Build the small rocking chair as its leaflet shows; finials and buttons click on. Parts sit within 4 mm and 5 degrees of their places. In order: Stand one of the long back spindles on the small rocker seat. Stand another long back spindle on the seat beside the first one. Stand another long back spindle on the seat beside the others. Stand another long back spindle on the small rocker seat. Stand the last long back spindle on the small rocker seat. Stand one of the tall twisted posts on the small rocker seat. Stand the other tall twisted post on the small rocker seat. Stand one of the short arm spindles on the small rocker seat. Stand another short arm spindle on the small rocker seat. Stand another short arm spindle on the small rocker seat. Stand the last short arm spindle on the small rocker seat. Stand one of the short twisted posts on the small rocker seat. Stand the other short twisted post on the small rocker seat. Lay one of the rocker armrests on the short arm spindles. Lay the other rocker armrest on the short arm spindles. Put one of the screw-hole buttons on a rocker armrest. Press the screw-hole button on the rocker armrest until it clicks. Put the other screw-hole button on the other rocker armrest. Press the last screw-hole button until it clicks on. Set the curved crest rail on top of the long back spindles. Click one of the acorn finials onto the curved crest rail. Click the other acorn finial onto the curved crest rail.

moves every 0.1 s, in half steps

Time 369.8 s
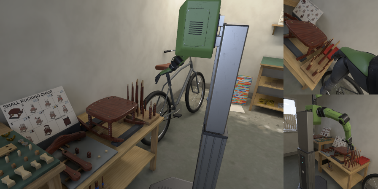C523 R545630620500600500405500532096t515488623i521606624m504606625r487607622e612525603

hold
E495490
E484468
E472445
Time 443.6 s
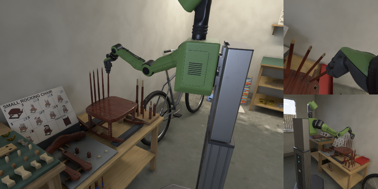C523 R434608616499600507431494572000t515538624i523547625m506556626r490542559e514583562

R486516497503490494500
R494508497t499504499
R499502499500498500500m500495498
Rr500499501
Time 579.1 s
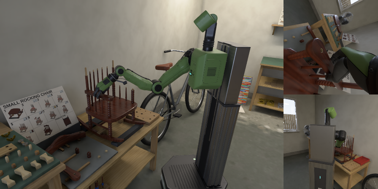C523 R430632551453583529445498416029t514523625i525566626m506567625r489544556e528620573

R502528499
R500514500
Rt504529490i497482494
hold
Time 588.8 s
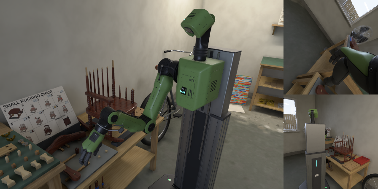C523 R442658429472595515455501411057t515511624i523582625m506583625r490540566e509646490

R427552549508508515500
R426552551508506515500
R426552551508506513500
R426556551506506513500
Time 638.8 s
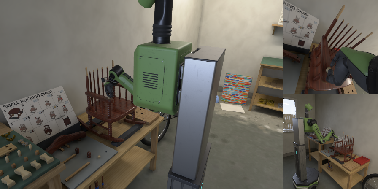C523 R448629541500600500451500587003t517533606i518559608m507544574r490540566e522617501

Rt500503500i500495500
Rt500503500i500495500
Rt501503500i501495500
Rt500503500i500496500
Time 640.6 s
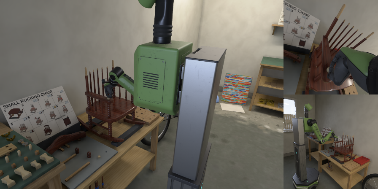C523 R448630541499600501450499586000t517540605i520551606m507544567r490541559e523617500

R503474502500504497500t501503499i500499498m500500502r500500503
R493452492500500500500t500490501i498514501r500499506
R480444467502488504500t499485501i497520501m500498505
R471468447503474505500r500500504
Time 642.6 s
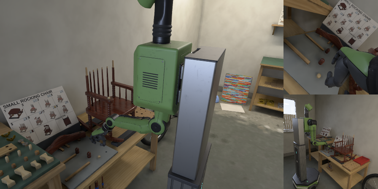C523 R437691495500600499407500537017t517525606i517569608m506543575r490540566e525626459

R500572487
R499546494
hold
R500504500
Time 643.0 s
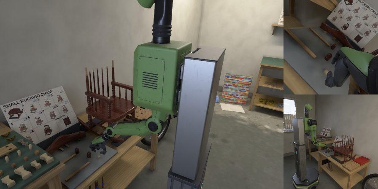C523 R437704492500600500406500535017t517525606i517569608m506543575r490540566e522626460

hold
hold
R502512501t500502500i500498500m500500499
R502526501t501506498i501495498m500500498r500501498
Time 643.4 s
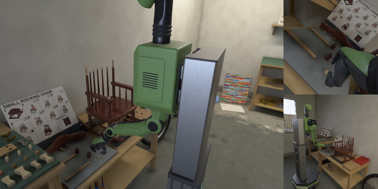C523 R437705493500600500406500535017t517525606i517569608m506543575r490540566e522626461

R502532501t500502499i500498499m500500499r500500499
R500532500t501506498i501494498m500500498r500500498
R501530498t500498501i500502501m500500501r500500501
R501522498500502500500
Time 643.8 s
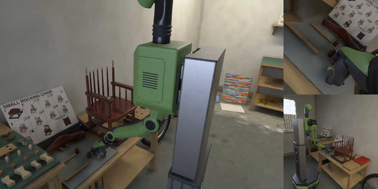C523 R437712493500600500406500535009t518530605i518564606m506543572r490540565e519626463

R502512501
hold
hold
Rt499499501i499501501
Rt500503501i500497501
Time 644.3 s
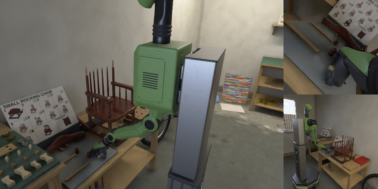C523 R437713493500600500407500536013t517527606i517567607m506543574r490540566e518626463

Rt500504500i500496501
Ri500496501
Rt500503500i500495500
Rt500497500i501495500
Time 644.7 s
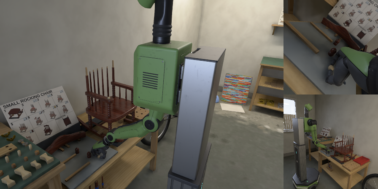C523 R437713493499600500407499536008t517530606i518563607m506543574r490540566e518626463

Rt500497500
Ri501496500
R501502498i500496500
Ri500496500
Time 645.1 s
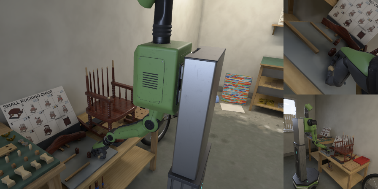C523 R437713493500600500407499536008t517527606i519558607m506543574r490540566e518626463

Rt500501500i499500500
Rt500504499i500499499m500501499r500500499
Ri500498499m500500497r500500497
Rt500504499i500496499
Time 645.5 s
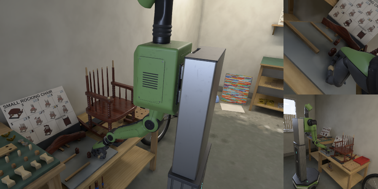C523 R438713493500600500407500536006t517530606i518559607m506543572r490541564e518626463

Rm500500497r500500497
Ri501496499m500500497r500500497
Rm500500497
Rm500500497r500500497
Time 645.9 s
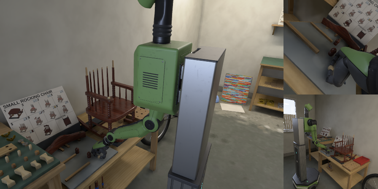C523 R438713493500600500407499536005t518531607i519559608m506543568r490541561e518626463

R500500500
R500480500m500500497r500501498
R502456501
R509434505500502500500
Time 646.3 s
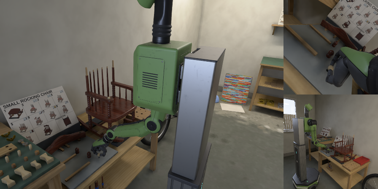C523 R438707493500600500407500536005t518531606i519559608m506543565r490541558e521626462

R518422509500504500500m500501499r500501499
R530416521497510500500
R538414530497516500500
R549412538497520500500
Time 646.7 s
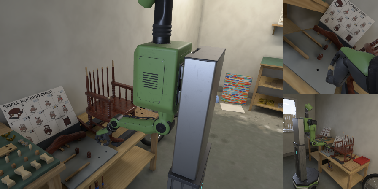C523 R445689498499600498410500544006t518531606i519559608m506544564r490542557e532627459

R555414546497524500500
R558418553497526500500
R558420558497530500500
R556424564498532499500
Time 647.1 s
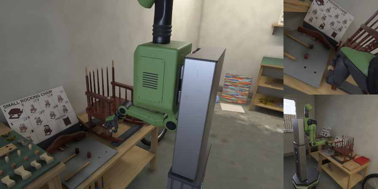C523 R457671509498600496421500561006t518531606i519559608m506544564r490542557e545626466

R553430569500534497500
R546436577500538497500
R540444579501540496500
R530448582501540496500
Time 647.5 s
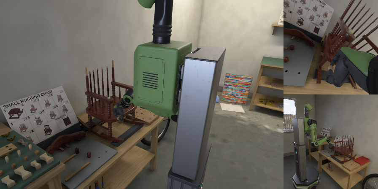C523 R467658524499600497441502581006t518531606i519559608m506544564r490542557e552622483

R524450583504540495500
R520452582504538495500
R515454578505538497500
R514454577505538497500
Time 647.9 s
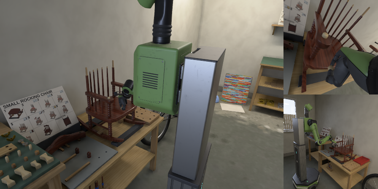C523 R471648541501600499467501594006t518531606i519559608m506544564r490542557e550617498

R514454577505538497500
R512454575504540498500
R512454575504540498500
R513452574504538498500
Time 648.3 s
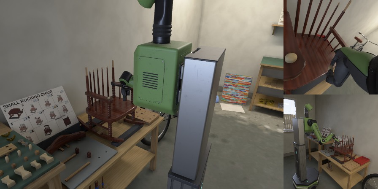C523 R473638557502600502496499600006t518531606i519559608m506544564r490542557e543612509

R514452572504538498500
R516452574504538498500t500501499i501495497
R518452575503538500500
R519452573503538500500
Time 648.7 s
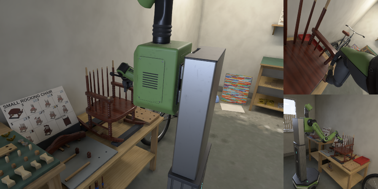C523 R476628573503600503524497597006t518531606i519559608m506544564r490542557e535605519

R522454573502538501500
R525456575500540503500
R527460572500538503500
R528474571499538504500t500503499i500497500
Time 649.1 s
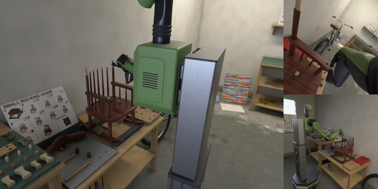C523 R481620589502600502551498586003t518532606i520555605m506544564r490542557e528596527

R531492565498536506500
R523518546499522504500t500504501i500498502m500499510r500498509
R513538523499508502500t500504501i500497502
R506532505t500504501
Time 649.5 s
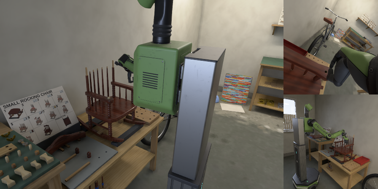C523 R485624597500600499563501578000t518536606i519552608m506543573r490540565e524592530

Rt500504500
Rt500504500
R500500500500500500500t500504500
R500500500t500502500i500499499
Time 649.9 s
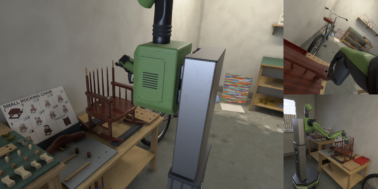C523 R485625597500600500563500578000t518540607i519552609m506543574r490540566e524593530

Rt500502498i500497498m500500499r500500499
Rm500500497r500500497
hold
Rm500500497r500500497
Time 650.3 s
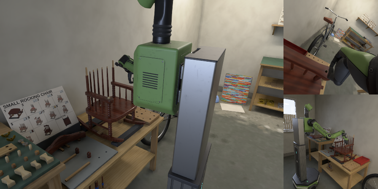C523 R485625597500600499563500578000t517540606i519551608m506543571r490540564e524593530

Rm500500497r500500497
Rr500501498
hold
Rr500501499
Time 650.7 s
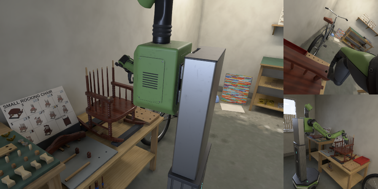C523 R485625597500600499563500578000t517540606i519551608m506543569r490541561e524593530

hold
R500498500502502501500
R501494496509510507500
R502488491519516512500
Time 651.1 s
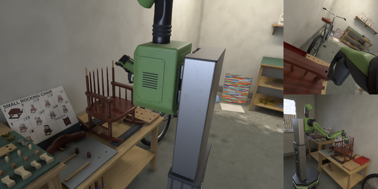C523 R485624597498600502565500576000t517540606i519551608m506543569r490542560e525593530

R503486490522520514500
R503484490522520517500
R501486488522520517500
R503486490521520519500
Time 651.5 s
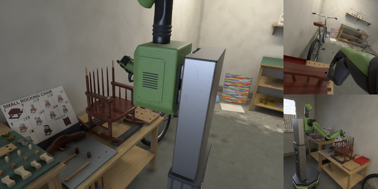C523 R485621595487597520576496565000t517540606i519551608m506543569r490542560e531595529

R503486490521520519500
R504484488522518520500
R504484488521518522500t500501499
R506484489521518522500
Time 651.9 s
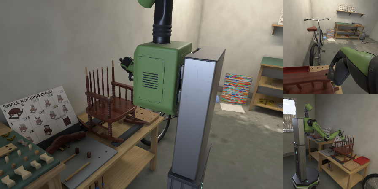C523 R485617593476588540585500552000t517539606i519551608m506543569r490542560e537596528

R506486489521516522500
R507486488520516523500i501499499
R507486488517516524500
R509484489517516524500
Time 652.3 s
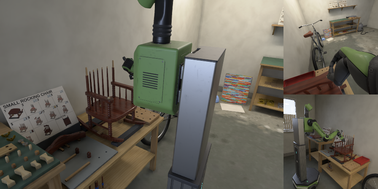C523 R487613592467577555590508542000t517539606i520551608m506543569r490542560e544596527

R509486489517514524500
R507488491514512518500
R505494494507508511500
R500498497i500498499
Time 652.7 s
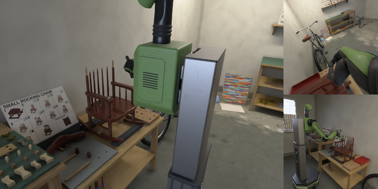C523 R488611590463568564592516536000t517539606i520551608m506543569r490542560e548594527

Rt501502499
hold
Ri500499500
Rt500498504i498505507
R500500500t499484515i496523517m500500502r500499501
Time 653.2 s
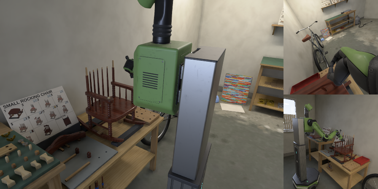C523 R488611590463568564592516536000t518539607i519552610m506543569r490542560e548595527

Rt498464519i495543517m500500504r500499503
Rt496456512i497546507m500500505r500499505
Rt500466503
Rt500483498i501513497r500500503
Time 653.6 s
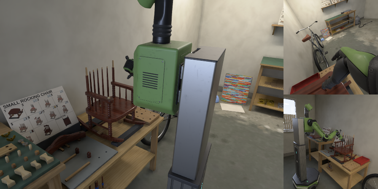C523 R488611590463568564592516536062t515495625i515601625m506543574r490540565e548595527

Rt500493498
Rt499497499
hold
Rt500513502i500492502
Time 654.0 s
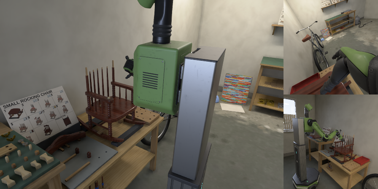C523 R488611590463568564592516536072t515488623i516606624m506543574r490540566e548595527

Rt500517502i499489502
Rt500515501i499488501
Rt500510500i500489500
Rt500509500i500490500
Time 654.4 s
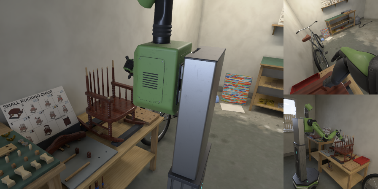C523 R488611590463568564592516536044t515507625i515589626m506543574r490541566e548595527

Rt500512500i500490500
Rt500510500i500489500
Rt500509500i500489500
Rt500498500i500499500
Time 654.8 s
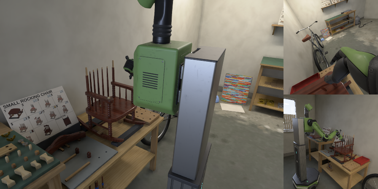C523 R488611590463568564592516536027t515518625i515577626m506543574r490541566e548595527

Rt500504499i500494499m500500499r500500498
Rt500502500i500495500m500500501r500499500
Rt500504500
Rt500502500i500498500m500500501r500500501
Rt500508499i501493499m500500498r500501498
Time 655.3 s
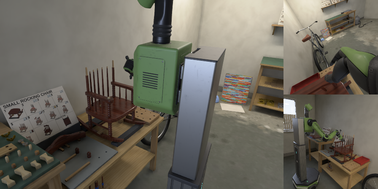C523 R488611590463568564592516536022t515521625i515572626m506543575r490540566e548595527

Rt500502500i500499500m500501500r500501500
Ri500501500
Rm500500501
hold
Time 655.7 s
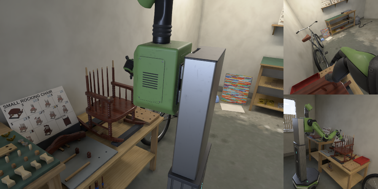C523 R488611590463568564592516536020t515523625i515571625m506543574r490541566e548595527

Rt500499500
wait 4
B500500504
B500500515
R498498499 B500500532
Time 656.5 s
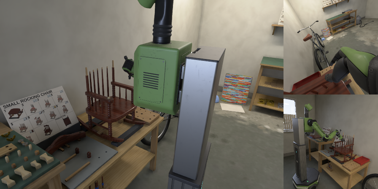C523 R485611590462568563591516538020t515523625i515571625m506543574r490541566e546595527

R497498497 B500500548
R495500496500500500500 B500500559
R497500497 B500500567
B500500570
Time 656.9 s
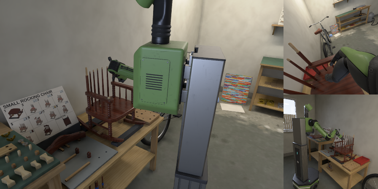C523 R452611577451568555582516555020t515523625i515571625m506543574r490541566e528595529

R500498500 B500500569
B500500563
B500500554
B500500541
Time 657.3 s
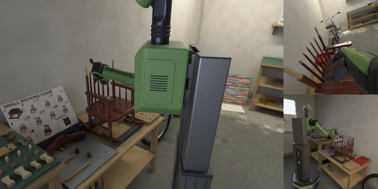C523 R425611561442568545571516568020t515522625i515571625m506543574r490541566e506595526

B500500525
R503500501
hold
hold
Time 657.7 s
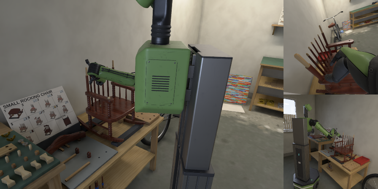C523 R421611558441568543569516570020t515522625i515571625m506543574r490541566e502595525

R500500500
hold
hold
R501514515508488498500
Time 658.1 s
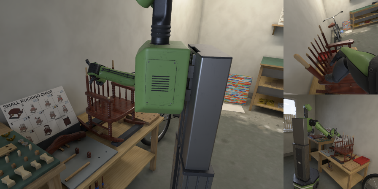C523 R421611559440567543569515571020t515522625i515571625m506543574r490541566e502595525

R502528533516476496500
R504534541518470495500
R503534539515468494500
R502536538515466494500
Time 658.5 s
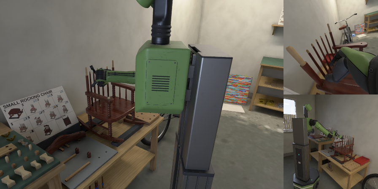C523 R422617566435565539554504584020t515522625i515571625m506543574r490541566e512589531

R502534538512466493500
R504534537511466492500
R504534534509466491500
R505534531505466493500
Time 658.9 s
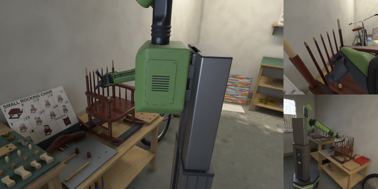C523 R422625574430567527531494595020t515522625i515571625m506543574r490541566e519579536

R505532527503466494500
R506530524501466493500
R509530520500468491500
R512528518498468492500
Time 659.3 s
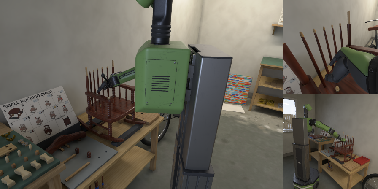C523 R424633579430571508503492600020t515522625i515571625m506543574r490541566e522570539

R511526517496468493500
R513524516494468494500
R516522512495470496500
R519520510494470497500
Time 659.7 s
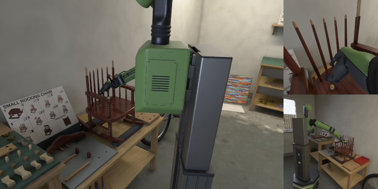C523 R426637582433573491482496598020t515522625i515571625m506543574r490541566e522566541

R523518508495470498500
R523518506494472501500
R529518503493474504500
R532518501494474506500
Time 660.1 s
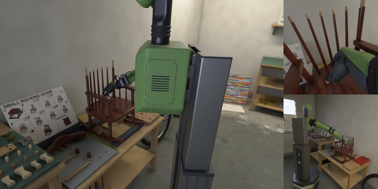C523 R433642582436572472460500592020t515522625i515571625m506543574r490541566e524567540

R533522498493478508500
R526538493493494513500
R511554492496508514500
R493554488498520510500
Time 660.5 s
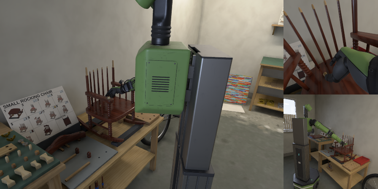C523 R437651581431565468458500591020t515522625i515571625m506543574r490541566e526578536

R481546490500524504500
R485526492500516500500
R495510498
hold
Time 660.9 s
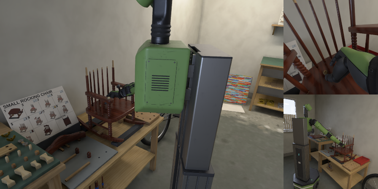C523 R434655580428564475467500594020t515522625i515571625m506543574r490541566e525586531

hold
R489510497500506500500t500503500i500497500
R477520492499512503500t500506499i500496499m500500499r500500499
R473526492499512503500t500502500i500498500m499500500r500499500
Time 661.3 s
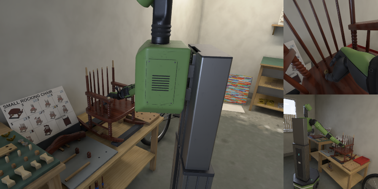C523 R432657580426564477471500596016t515525624i515569625m506543574r490541566e524589529

R474526494499512503500t500504499i500497499
R477522494499510503500t500499500i500500501m500500501
R479518495499506503500
hold
